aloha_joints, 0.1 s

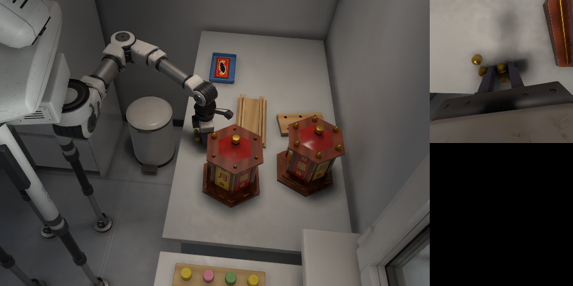R joints -75 92 93 122 90 87 128, 641 102 16, 1 -1 -100, 10 -100 1, 29. Torso joints 530. Base. Camera 564 -792 1102, 8 62 -78, 100 -9 3
[-1.313, 1.597, 1.616, 2.122, 1.571, 1.511, 2.237, 0.27, 0.530, 0.000, 0.000, 0.000]

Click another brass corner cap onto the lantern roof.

[-1.313, 1.598, 1.615, 2.123, 1.571, 1.511, 2.237, 0.00, 0.530, 0.000, 0.000, 0.000]
